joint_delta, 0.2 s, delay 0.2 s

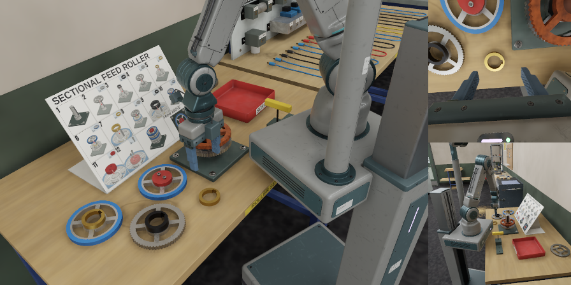R joints -56 22 22 130 -16 31 71, 154 362 127, 0 0 -100, 33 -94 0, 75. Torso joints 563. Base. Camera -475 663 682, 71 -37 -59, -51 -86 -7

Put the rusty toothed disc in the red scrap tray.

R647398526490585604307500 B500500500
